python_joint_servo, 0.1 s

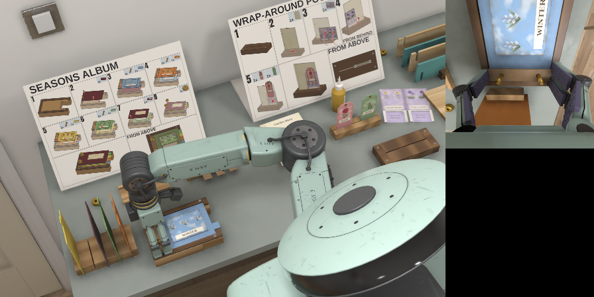R joints 27 98 -88 106 -82 90 172, 662 214 45, 0 0 -100, -100 5 0, 99. Torso joints 618. Base. Camera -224 288 1337, 62 -19 -76, -39 -92 -9
arm.servo_j([0.479, 1.713, -1.537, 1.856, -1.426, 1.563, 2.999])
arm.gripper.move(0.099)
torso.move(0.618)
base.move(0.000, 0.000, 0.000)

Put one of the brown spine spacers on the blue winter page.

arm.servo_j([0.479, 1.714, -1.537, 1.857, -1.427, 1.563, 2.995])
arm.gripper.move(0.090)
